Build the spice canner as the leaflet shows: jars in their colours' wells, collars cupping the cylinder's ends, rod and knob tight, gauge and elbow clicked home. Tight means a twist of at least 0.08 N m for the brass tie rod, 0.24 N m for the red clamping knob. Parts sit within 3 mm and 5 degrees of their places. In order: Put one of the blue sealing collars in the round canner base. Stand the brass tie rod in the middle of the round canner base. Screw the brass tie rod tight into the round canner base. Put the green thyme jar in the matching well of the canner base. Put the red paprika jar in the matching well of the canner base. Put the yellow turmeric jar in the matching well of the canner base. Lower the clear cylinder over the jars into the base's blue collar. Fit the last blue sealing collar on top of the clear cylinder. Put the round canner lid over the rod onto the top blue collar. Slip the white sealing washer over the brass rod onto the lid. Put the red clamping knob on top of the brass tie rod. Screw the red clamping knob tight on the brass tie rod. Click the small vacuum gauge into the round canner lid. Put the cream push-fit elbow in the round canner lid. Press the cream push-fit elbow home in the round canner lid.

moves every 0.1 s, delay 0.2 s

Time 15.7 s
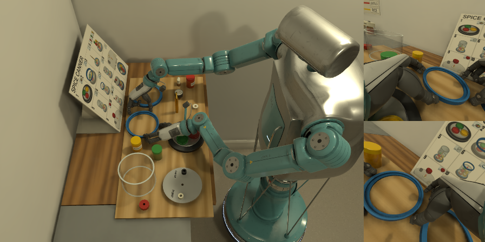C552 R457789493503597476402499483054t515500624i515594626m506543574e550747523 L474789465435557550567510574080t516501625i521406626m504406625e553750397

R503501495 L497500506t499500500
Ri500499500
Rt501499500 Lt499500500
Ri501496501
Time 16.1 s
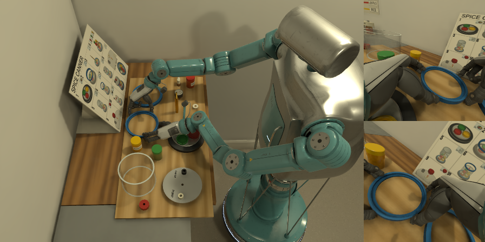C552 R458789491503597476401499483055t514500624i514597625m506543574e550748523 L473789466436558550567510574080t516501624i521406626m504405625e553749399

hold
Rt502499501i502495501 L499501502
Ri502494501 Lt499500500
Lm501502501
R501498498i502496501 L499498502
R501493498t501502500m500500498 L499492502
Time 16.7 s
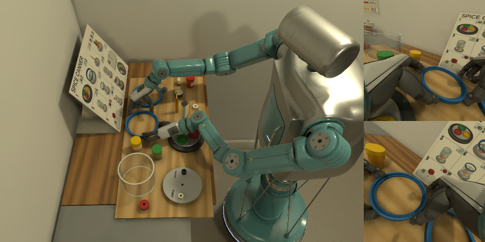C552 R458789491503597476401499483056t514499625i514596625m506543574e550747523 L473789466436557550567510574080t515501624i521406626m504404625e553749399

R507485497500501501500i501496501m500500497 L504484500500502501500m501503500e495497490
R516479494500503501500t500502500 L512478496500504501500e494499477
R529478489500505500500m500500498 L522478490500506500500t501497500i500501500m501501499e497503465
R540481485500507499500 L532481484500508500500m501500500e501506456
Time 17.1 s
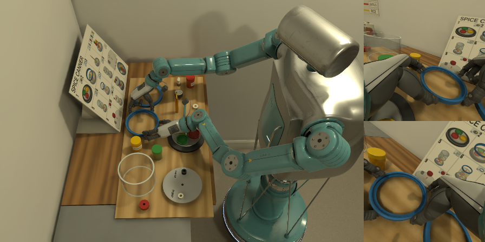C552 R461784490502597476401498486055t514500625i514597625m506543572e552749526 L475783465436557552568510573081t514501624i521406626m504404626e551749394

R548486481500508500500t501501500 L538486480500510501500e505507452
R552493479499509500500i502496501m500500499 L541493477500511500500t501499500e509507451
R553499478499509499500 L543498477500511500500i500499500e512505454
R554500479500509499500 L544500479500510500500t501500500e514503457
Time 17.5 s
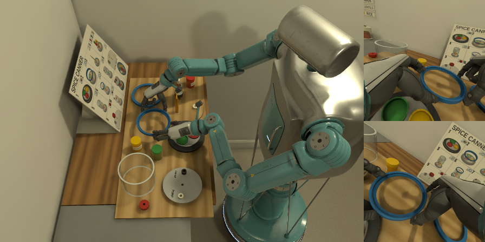C552 R479778483498597476400498498055t514500625i513597625m506543571e564757529 L490777457443558559577510563079t514499624i521407626m504403625e553751375

R555500482500509499500 L544500481500510500500e516502462
R556500484499509499500 L545500484500510500500e517502465
R549503487499508500500 L539503488501509500500m500501500e515501471
R535509490500505500500 L528509492501507500500t501500501
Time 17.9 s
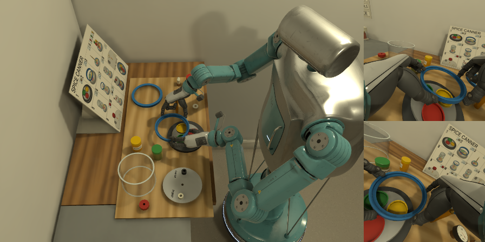C552 R501778476495597477401498512055t514500625i514597625m506543570e578765528 L508777449452558566585511552080t514500624i521406626m504403625e559752359

R520510494500503499500 L516510496500505500500
R509507497 L508506499
Lt501498500m501502500
R501500499 Li500501500
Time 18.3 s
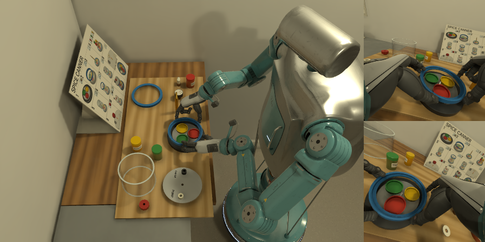C552 R511781474494597477402498518055t514500625i514596625m506543570e585768527 L517781446456558569588511547081t514500625i521406626m503402625e563753353

Lm501503500
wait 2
R500502499500499499500 L500502501501500499500t500499500
R501504498501499499500 L501505501
R501506498 L501506501
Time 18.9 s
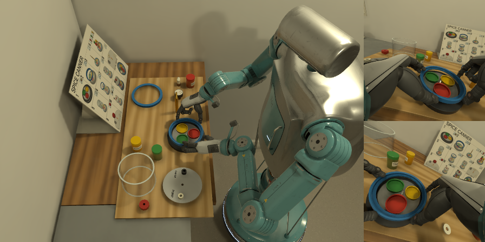C552 R511781474494597477402499518055t514500625i514596625m506543570e585768527 L517781446457558569588510547081t514500624i521407626m503402625e563753353

R500507499 L500506502501501500500
R500507499 L500507502
R500507499 L500507502
Lt501498501
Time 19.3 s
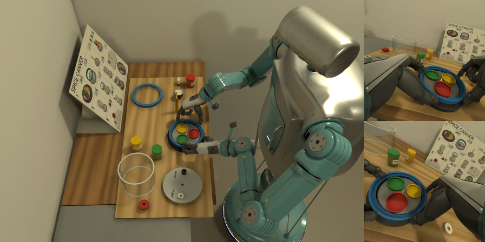C552 R511784474495597478402499518055t514500625i514596625m506543570e586768526 L517783446457558570588509547081t514500624i521407626m503402625e564754353

hold
hold
hold
hold
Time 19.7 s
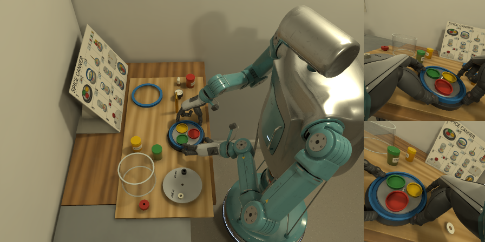C552 R511786474495597478402499518055t514500625i514596625m506543570e587768527 L517785446457557570588509547081t514500625i521407626m503402625e565754353

R500500502 L501500498
R499500505 L502499495
R498499507t501501500 L502499493e500496493
R498499508t500499500i500500499m500500504 L501499492
hold
R500500502t500499500i500501500 L501500498t500502499i500499500m500501500
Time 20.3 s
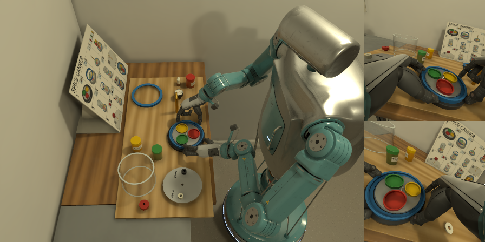C552 R511785476495597478402499517053t515500625i515593626m506543570e587767529 L518785444457557570588509546078t515499625i521407626m504404625e565753350

Ri500501500 Li500501500
Lt501501500m500502500
Lt501501500i500499500m500501500
R500496500 L500496500
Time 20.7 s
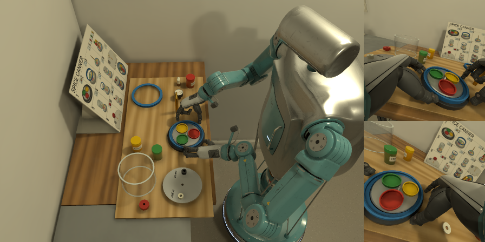C552 R511785477495597477401499517054t515499625i515594625m506543574e588767529 L518785443457557570588509546079t515500625i521407626m504405625e566753350

R500489501 L500489499
R499483501 L500483499
R499482501 L500482499
R500486501500500499500 L500486499e494495499
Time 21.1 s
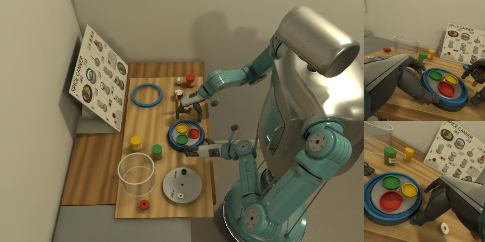C552 R511781477495597478402499517054t515499625i515594625m506543574e586767529 L518781443457557570588509546080t515500625i521406626m504406625e565752349

R500493500 L500493500
R500498500 L500498500
hold
hold
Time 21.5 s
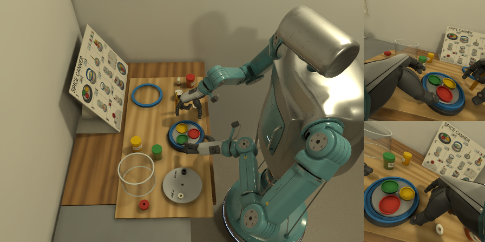C552 R511778477496597477402500517054t515499625i515594625m506543574e583766528 L518777442457557570588509546080t515500625i521406626m504406625e563751349

R500500500
R500495500e503497497 L500495501e520510502
R500487500e505491492 L500487501e540516505
R501480500500500501500e507485489 L501480500e549512509
R501475500e506482488 L501475499e548506513
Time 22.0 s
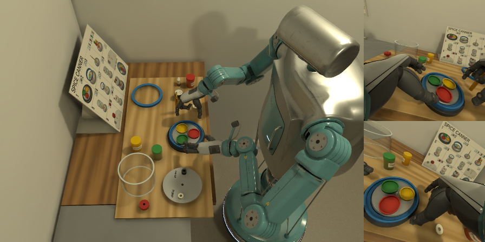C552 R511776477496597477401500517054t515499625i515594625m506543574e584765527 L518775443458557570588509546080t515500625i521406626m504406625e571754349

R500472500e503481488 L500473499e544501517
R499476500e503480491 L500476500e535496516
R500479500e504480492 L500478500e530492516
R500480500e504480493 L500480500e528490517
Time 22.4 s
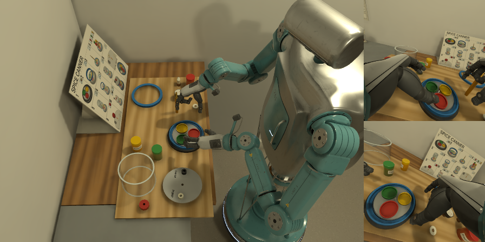C552 R511765477495597477401499517054t515499625i515594625m506543574e586757522 L518764443458557570588509546080t515500625i521406626m504406625e589755355

R500479500e504480492 L500480500e529490520
R500480500e504481491 L500480500e532490524
R500483500e506482491 L500483500e534489528
R500490500e508485492 L500490500e534490530
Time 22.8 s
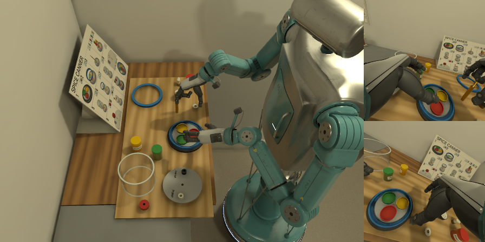C552 R511756477495597477401499517054t515499625i515594625m506543574e587749519 L518756443458557570588509546080t515500625i521406626m504406625e601751363

Re506493493 Le526496524
hold
hold
hold
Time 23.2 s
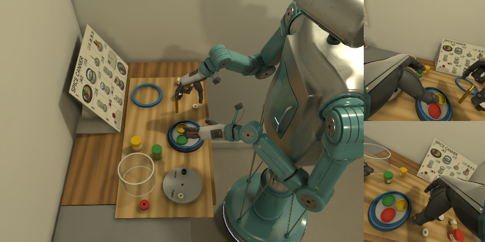C552 R511753477496597477401499517054t515499625i515594625m506543574e590745516 L518752443458557570588509546080t515500625i521406626m504406625e612748372

hold
L500499500
Rt500499500i501502500m500500503
Rt500496500i503502501m499503520
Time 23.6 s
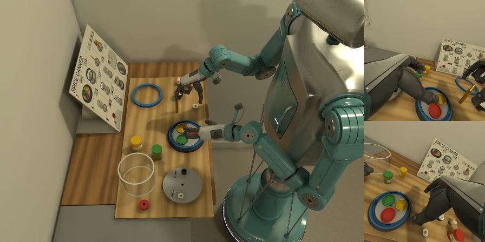C552 R511753477495597478401499517054t515499625i515594625m506543574e590745516 L518752443457557570588509546080t515500625i521406626m504406625e611748372

Rt500493500i506508500m499524542
Rt501494499i506509499m500547545
Rt501493499i506507499m501559531
R500500500500500499500t500495499i503504499
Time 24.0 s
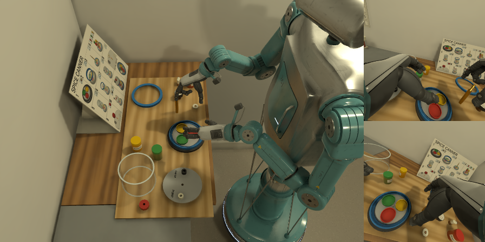C552 R511753477495597477401499517067t515494625i519600626m505553605e590745516 L518752443457557570588509546080t515500625i521406626m504406625e611748372

Rm501522501
Rm501507499
R500500500500499500500t500502501i500498501m500499500 L500500499
R497500503501491501500t500507501i501493500m500492500 L502501494500499499500
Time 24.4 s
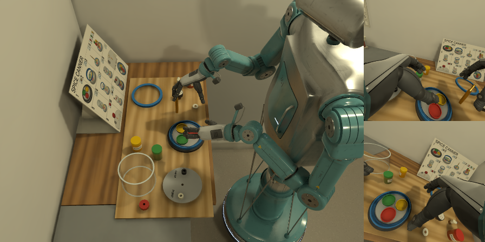C552 R511753477496597477401500517096t515488623i523604625m506605626e589745516 L518752442457557570588509546080t515500625i521406626m504406625e611748372

R494500507502481502500t500512501i501489500m500488500 L505503487
R493500510503473503500t500513501i500489500m500489500 L509506474501498498500
R492500510503470503500i500489500m500488500 L513508462502497497500
R492500510503469503500t500505499i500488500m500488500 L515509456503497496500
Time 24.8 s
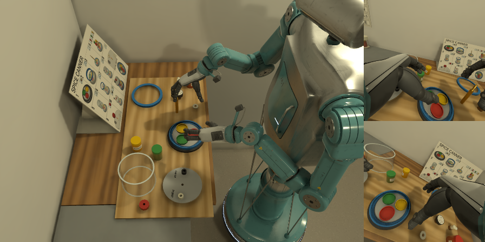C552 R509753479498598479400498499085t515495624i524594625m506596625e588743524 L519753439457558570588508547080t515500625i521406626m504406625e615748368

R492501509503469503500t500503498i500489500m500488500 L515509456503497496500
R492500510503469503500t500507499i500489500m500488500 L511507466502497497500e516487471
R492500510503469503500t500511500i500488500m500488500 L507504478501498498500
R492501510503469503500t500511500i500489500m500488500 L503502489
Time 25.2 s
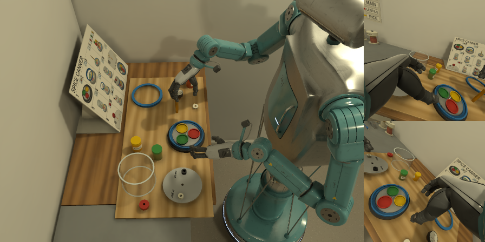C552 R506753483502599485411495455062t515505625i524581626m506582626e582736536 L525756421457557570586501551080t515500625i521406626m504406625e624743354

R492501510503469503500t500511500i500494500m500494500
R492500509503469503500t500511500i500496500m500496500
R493500509504469503500t500503500i500499500
R493501510504469504500i500497499m500497499
